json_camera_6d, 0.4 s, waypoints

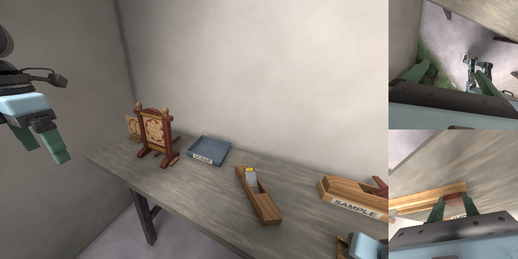R 404 319 306, 34 63 70, -70 -33 64, 41. L -321 45 280, 0 89 45, 93 17 -33, 110. Base. Camera 464, 0 -89 -45
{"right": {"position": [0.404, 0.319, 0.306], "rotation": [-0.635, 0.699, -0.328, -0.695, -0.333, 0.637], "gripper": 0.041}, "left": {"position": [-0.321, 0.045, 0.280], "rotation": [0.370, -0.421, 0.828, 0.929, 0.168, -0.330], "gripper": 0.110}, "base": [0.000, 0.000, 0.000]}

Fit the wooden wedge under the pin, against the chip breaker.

{"right": {"position": [0.371, 0.278, 0.315], "rotation": [-0.827, 0.519, -0.217, -0.470, -0.425, 0.774], "gripper": 0.032}, "left": {"position": [-0.322, 0.045, 0.280], "rotation": [0.370, -0.421, 0.828, 0.929, 0.167, -0.330], "gripper": 0.110}, "base": [0.000, 0.000, 0.000]}
